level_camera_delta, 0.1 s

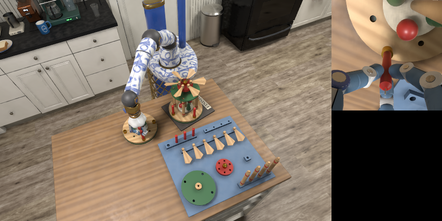R -209 937 588, 4 100 -7, 96 -2 28, 8, tips 0 -13 146, 10 6 146, -10 6 146. Base. Camera 1033, -7 79 61, 100 8 0

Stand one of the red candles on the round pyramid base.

R500506500500500500492t500509496i488493493m512493493 B500500500
